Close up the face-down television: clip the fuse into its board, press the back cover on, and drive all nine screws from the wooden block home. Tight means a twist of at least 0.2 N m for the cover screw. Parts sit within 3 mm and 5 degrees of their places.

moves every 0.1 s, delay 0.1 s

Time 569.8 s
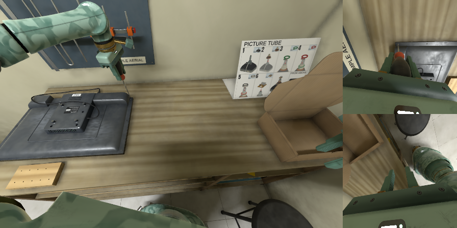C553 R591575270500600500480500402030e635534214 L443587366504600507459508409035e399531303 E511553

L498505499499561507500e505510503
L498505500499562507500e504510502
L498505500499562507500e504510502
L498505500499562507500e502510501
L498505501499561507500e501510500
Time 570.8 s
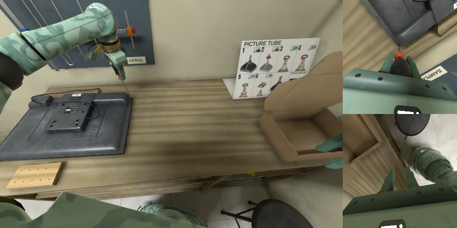C553 R591575270500600500480500402030e635534214 L442586366491599510439487578035e402539304 E511553

L500496498501480497500
L501497497501454494500
L501499498501441493500
L501499499501440493500
L501499499501441492500
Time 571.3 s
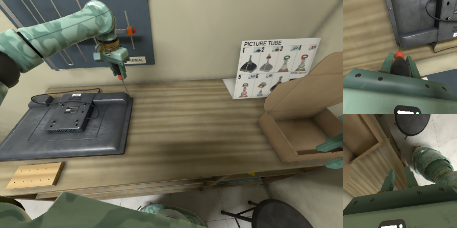C553 R591575270500600500480500402030e636534214 L442586365495600506402494516035e402536304 E511553

L501499499501440492500e497490498
L501499499501439492500
L501498500501439493500
L501499500500440492500
L502499500501440492500
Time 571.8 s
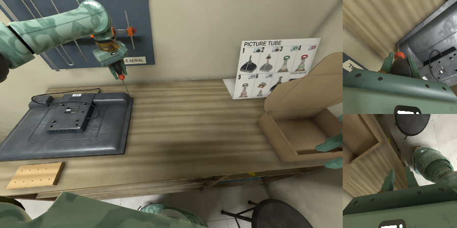C553 R591575270500600500480500402030e636534214 L443586366503600506440507420035e399532303 E511553

L501500500501440493500e494491496
L500499501501440493500
L500498501500440492500
L500499501501439492500
L500499501501440492500e497489497
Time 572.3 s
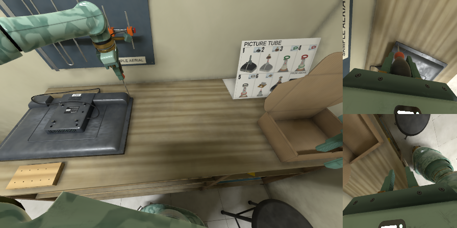C553 R591575270500600500480500402030e636534214 L443586366507599513544509411035e396528300 E511553

L500499501501440492500
L499498501501439492500
L498499500500439492500
L498499500500440492500
L498499500501440493500e507487502
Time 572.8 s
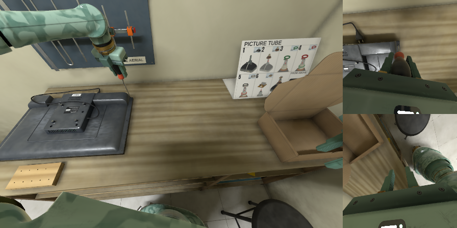C553 R591575270500600500480500402030e636534214 L443585367502598520600498498035e396523300 E511553

L499499500501439493500
L499498499501439493500
L498499498501440492500
L499499499501440492500e511486503
L499499498501439492500
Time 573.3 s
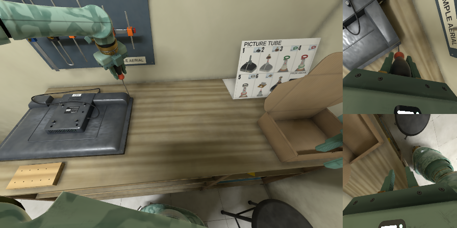C553 R591575270500600500480500402030e636534214 L442586367494598518547487587035e401516301 E511553

L499499498501444493500
L500500499501464496500
L499501499
L500502500500498500500
L500502500
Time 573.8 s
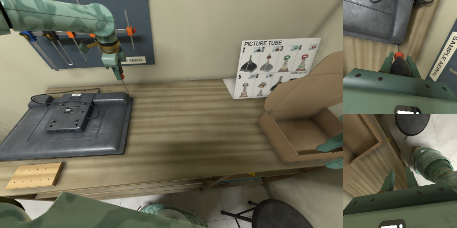C553 R591575270500600500480500402030e636534214 L442586366491598515494484599035e405513302 E511553

hold
L500500499500500500500
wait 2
L499503500
L499505500500504500500
L500505501500524503500
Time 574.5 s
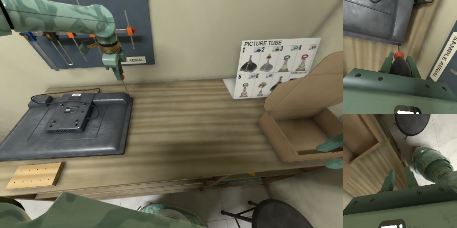C553 R591575270500600500480500402030e635534214 L442586367491598515495485599035e405513302 E511553

L500505502499546506500
L500505502499558507500e489512498
L500505502499561507500e488513497
L501505501499562507500e489513497
L501505502499562507500
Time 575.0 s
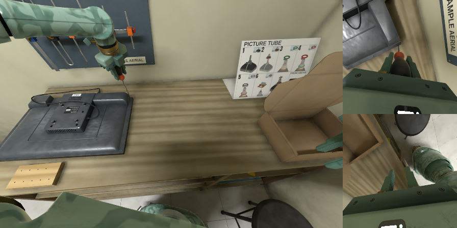C553 R591575270500600500480500402030e635534214 L442586367496598520573490568035e399519301 E511553

L501505501499561507500
L501505500500562507500
L501505500500563507500
L501505500499562507500
L501505500499561507500
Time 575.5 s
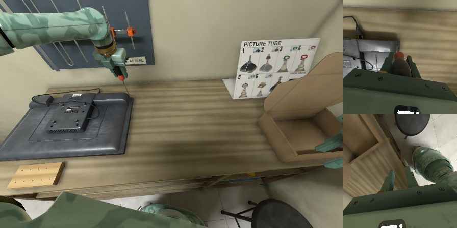C553 R592575271500600500480500402030e636534214 L443587367504598519594503466035e396526301 E511553

L501505499499562507500e501510502
L501505499499563507500e502509502
L501505499499562507500e504508503
L500505499499562507500
L500505499500561507500
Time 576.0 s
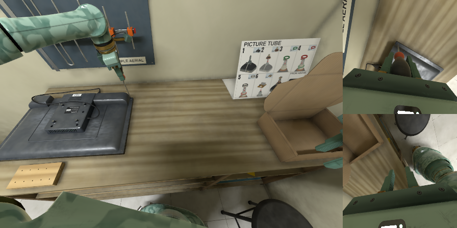C553 R591575270500600500480500402030e635534214 L443587367506599510513510401035e398529302 E511553

L499505499500562507500
L498505499499562507500
L498505500499563507500
L498505500499562507500e505508503
L498505500500562507500e503507503
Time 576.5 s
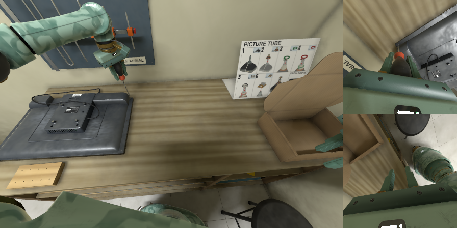C553 R591575270500600500480500402030e635534214 L443587366501600504418503444035e401534304 E511553

L498505500500562507500e502509502
L499505501499562507500e502510501
L498505502499561507500
L499505502499562507500
L499504502499558507500
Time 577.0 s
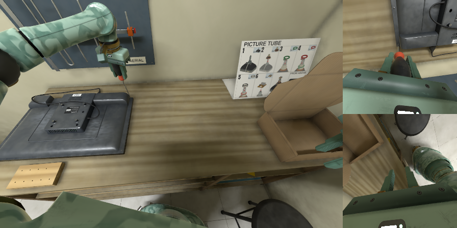C553 R591575270500600500480500402030e635534214 L442587366493599507412490547035e402537305 E511553

L499500500500538504500
L499497499500512501500
L500496499500479497500
L501496498500454494500
L501498498501443493500e501488501
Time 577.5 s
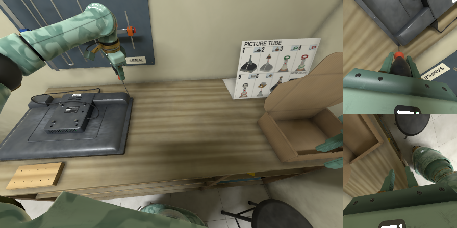C553 R591575270500600500480500402030e636534214 L442586366492599509424488564035e402537304 E511553

L501499499501441493500
L501499499501440493500
L502499499501439492500
L502499499501440492500
L501499499501439492500e495491497
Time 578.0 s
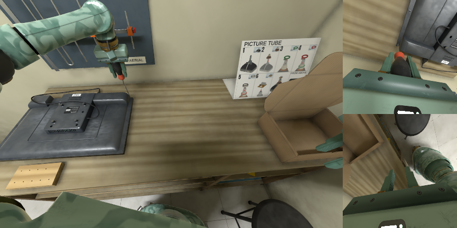C553 R591575270500600500480500402030e635534214 L443586365499600505407501464035e400533303 E511553

L501499500501439493500
L501499501501439493500
L501500501500440493500
L501499501500440492500e494490495
L501498501501440492500
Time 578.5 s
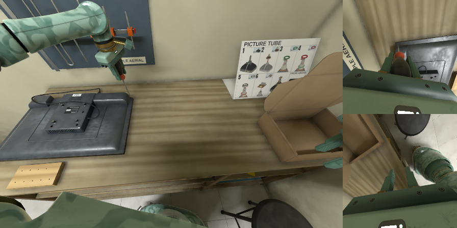C553 R592575270500600500480500402030e636534214 L443586366506599509490509401035e398529302 E511553

L500498500501440492500
L499499500501440492500
L499499501501440493500
L499499501500439493500e502487499
L499499501501440492500
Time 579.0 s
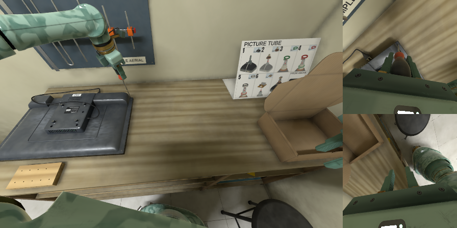C553 R592575270500600500480500402030e636534214 L443586367505598518584505446035e396524300 E511553

L499499500501440492500
L498499500501440492500
L499498500501439493500
L499499499501439493500e511485503
L498499499501439492500
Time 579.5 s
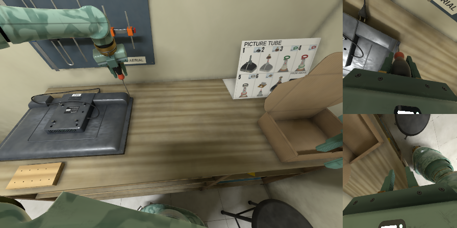C553 R591575270500600500480500402030e636534214 L442586367497598521586492550035e400518300 E511553

L498499498501439492500e508494503
L499499498501440492500
L499500498501444493500
L500499499501464496500
L500500499500486498500
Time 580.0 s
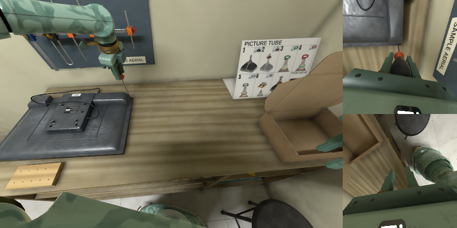C553 R591575270500600500480500402030e635534214 L442586366491598515500485599035e404514302 E511553

L500502500
L499503500500500500500
hold
hold
L500503500
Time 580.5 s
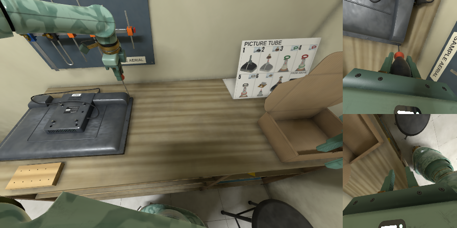C553 R591575270500600500480500402030e635534214 L442586366491599515495485599035e404514302 E511553

L500505500500504501500
L500505501500524503500
L500505502499546505500
L500505502499558507500
L500505502499561507500e489512497
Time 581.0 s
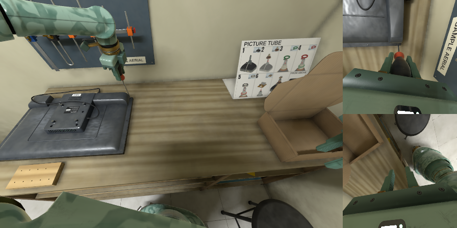C553 R591575270500600500480500402030e635534214 L442587367493598518536486592035e401518302 E511553

L501505502499562507500
L501505501499562507500
L501505501500563507500
L501505500499562507500
L501505500499562507500
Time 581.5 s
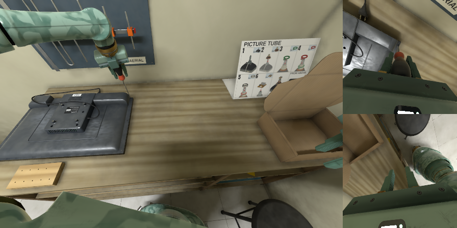C553 R591575270500600500480500402030e636534214 L443587367500598520599498510035e397524301 E511553

L501505500499562507500
L501505500499562507500e499511501
L501505499499562507500e500510501
L501505499499562507500e502510502
L500505499499561507500e503509502
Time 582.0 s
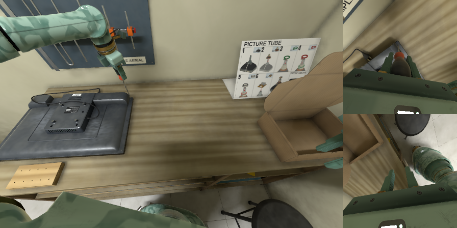C553 R591575270500600500480500402030e635534214 L443587367506599514554509416035e397529301 E511553

L499505499499562507500e504510503
L499505499499562507500e505510504
L499505499499562507500e506510504
L499505499499562507500e505509503
L498505499500562507500e505509504
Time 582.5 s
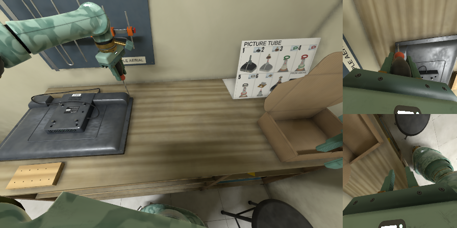C553 R591575270500600500480500402030e635534214 L443587366503600506450507414035e400532303 E511553

L498505499499563507500e504510502
L498505500499562507500e504510502
L498505501499561507500e503510502
L498505501499562507500e502510502
L498505501499562507500
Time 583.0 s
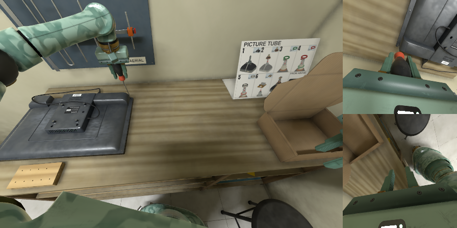C553 R591575270500600500480500402030e635534214 L442587366495600505400495505035e402536305 E511553

L498505502499563507500
L499504501499558507500
L499500501499537504500
L499497500500511501500
L500496499500479497500
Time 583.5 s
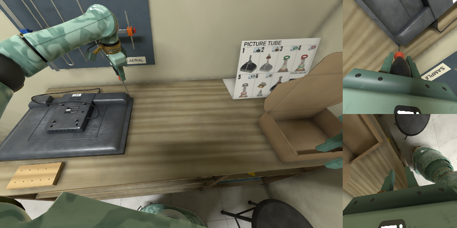C553 R591575270500600500480500402030e635534214 L442587366491599510441487579035e401540304 E511553

L501496497501454494500
L501498498501442493500
L501499499501440493500e500488500
L501499499501439493500
L502499499501439492500
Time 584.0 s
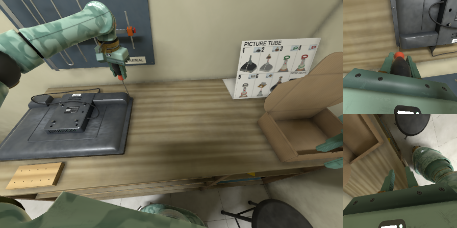C553 R591575270500600500480500402030e636534214 L442586366495600505400495506035e402535304 E511553

L502499499501440492500
L501499500501441493500
L501499500501440493500e494491496
L501499500501440492500
L501499500501440492500
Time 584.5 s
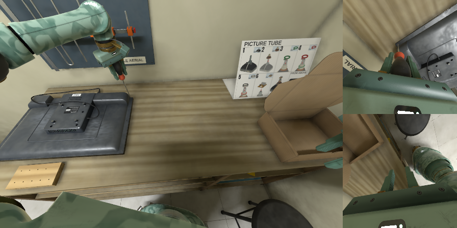C553 R591575270500600500480500402030e636534214 L443586366504600507449508414035e399531302 E511553

L500499501500440492500
L500499501500439492500e495491496
L500499501501439493500
L500499501501439493500
L499499501501440492500
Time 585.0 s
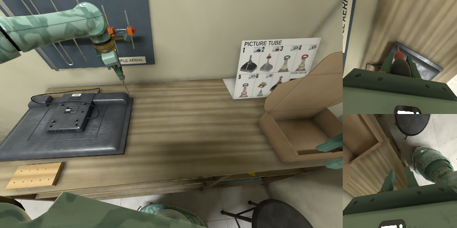C553 R591575270500600500480500402030e636534214 L443586366506599514553509416035e396527300 E511553

L499499501501440492500e500488498
L499499500501440492500
L499498500501439492500
L498499499500440492500
L498499500500440492500
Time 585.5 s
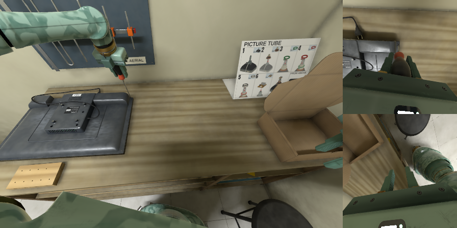C553 R591575270500600500480500402030e636534214 L443586367501598521600497509035e397522300 E511553

L499499499501440493500e510486503
L499499499501439493500
L499499498501440493500
L498499498501439492500e512485504
L498499498501443493500
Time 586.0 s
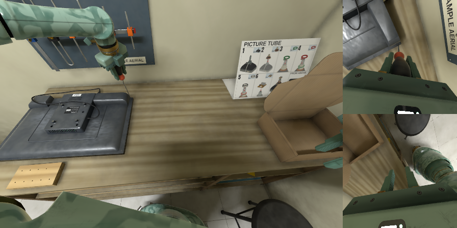C553 R591575270500600500480500402030e636534214 L442587367493598518538486592035e403515302 E511553

L500499499501463495500
L500501500500486498500
hold
L499502499
L500501499
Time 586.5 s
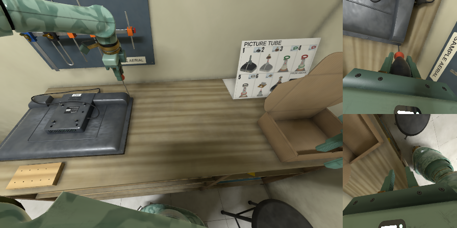C553 R591575270500600500480500402030e636534214 L442587366492599514494485599035e405513302 E511553

hold
L500500500500500500500
hold
L500501500
L500503500
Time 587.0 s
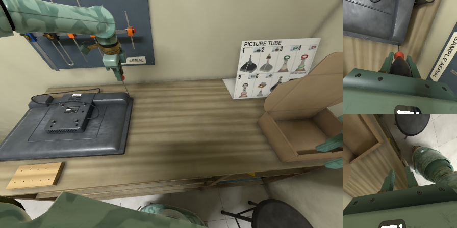C553 R591575270500600500480500402030e636534214 L442587367491599515494485599035e405513302 E511553

L500505500500504501500
L500505501500523503500
L500505501499545505500
L500505502499557506500
L500505502499560507500
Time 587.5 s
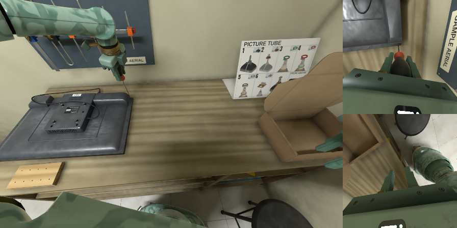C553 R591575270500600500480500402030e635534214 L442587367493598518545487588035e402517302 E511553

L501505502499559507500
L501505501499560507500e490512497
L501505501499560507500e491513497
L501505501499560507500e492513497
L501505500499559506500e494514499
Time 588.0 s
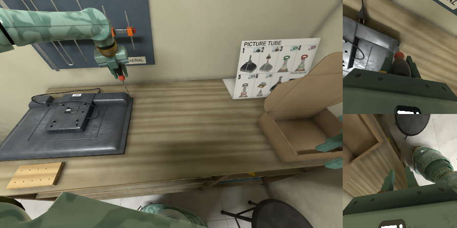C553 R591575270500600500480500402030e636534214 L443587367501598520600499503035e397523301 E511553

L501505500500559506500e495512499
L501505500500560507500
L501506499499560507500
L500506499499560507500
L500506499499560506500
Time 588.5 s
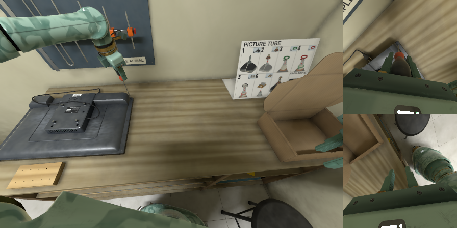C553 R591575271500600500480500402030e635534214 L443588367506599514552509415035e397528301 E511553

L500506499499560506500
L500506499499560507500e505508504
L499506499499560507500e506506504
L499506499499560507500
L498506499499560507500
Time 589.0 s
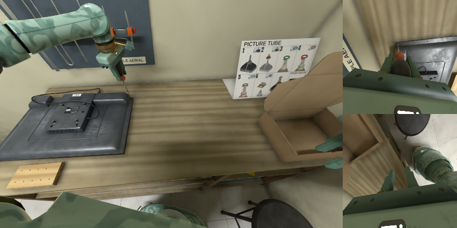C553 R591575271500600500480500402030e635534214 L443588366504600506451507413035e399532303 E511553

L498506500499556506500
L498506500499537504500
L499506500500516501500
hold
hold
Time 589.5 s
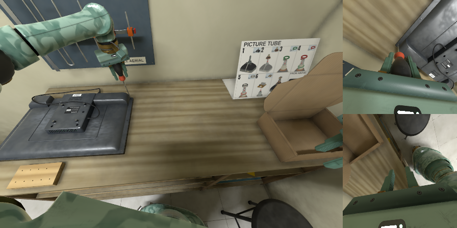C553 R591575271500600500480500402030e636534214 L443588366500600505414503449035e401534304 E511553

L500500500
L499493500
L496475500499499497500
L495457499498495494500
L501452494496491492500
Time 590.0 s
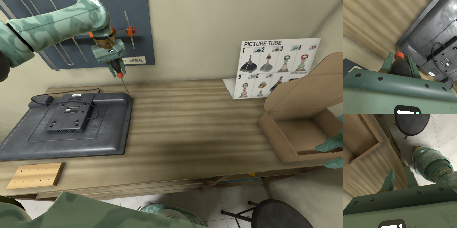C553 R591575270500600500480500402030e636534214 L441578366504600503415505448035e400530303 E511553

L509460489494490490500
L520476483492490490500
R496500501500500501500 L528489478491489490500e497492496
R478499510501500506500 L532497474491489490500
R458497521502500511500 L532499474491489489500
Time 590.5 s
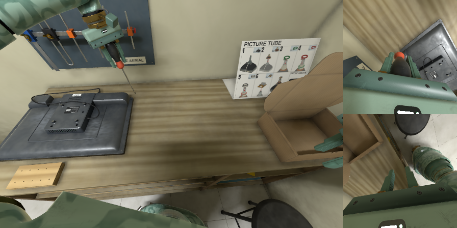C553 R588575272497600501480500402030e635534217 L452567356522597493428511431035e398524302 E511553

R446496526503500513500 L532501473491489489500
R444496527503500514500 L532502472490489489500
R445496526503500515500 L532502470490489489500
R446497526503500515500 L532503470491489489500
R444496527503501515500 L532504469491489489500
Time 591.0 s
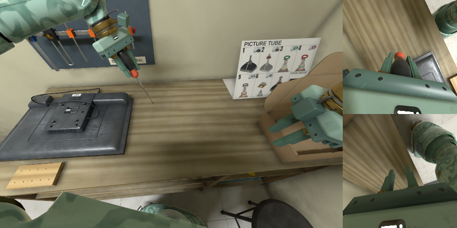C553 R560573286473596505480499402030e630539239 L468568342542589484446510417035e394527299 E511553

R444495527503501515500 L531505469491490489500e489508493
R444495527503500515500 L532505467491490489500
R446496527504500515500 L532506467491489489500
R446495527504500515500 L532506466491489489500
R445495527504500515500 L533507465491489489500
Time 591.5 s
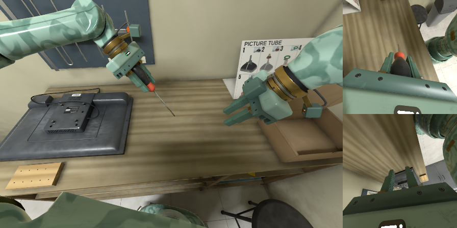C553 R532571300449586509480499402030e618548259 L485571325561576480464504407035e390532296 E511553

R445495527503501515500 L533508464491489489500
R448497525503501514500 L531508465492490489500e497510497
R458506518 L520504476495494492500
R470518509502500503500
R477524505 L501500498
